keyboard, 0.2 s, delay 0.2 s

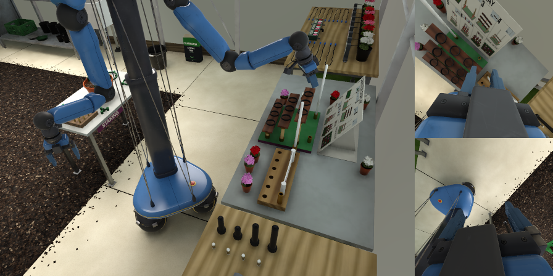R -716 877 906, 0 100 0, -93 0 -36, 94. L 421 685 1115, 42 91 6, 15 0 -99, 34. Base. Camera 1097, -5 66 75, 100 8 0

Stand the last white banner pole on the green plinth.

L> a18 f13 s25 e1 j2
